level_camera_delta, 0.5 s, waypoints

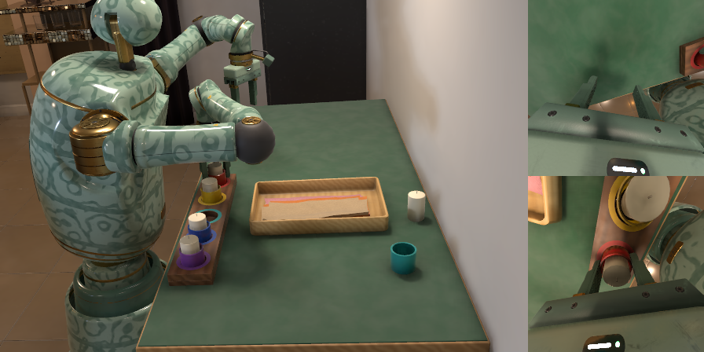R -174 616 1290, -1 100 0, -90 -1 -44, 49. L -95 508 1525, -1 100 -1, -61 -1 -79, 64. Base. Camera 1467, -3 44 90, 100 8 0

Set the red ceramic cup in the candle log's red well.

R500502500500500500515 L500500500500500500500 B500500500
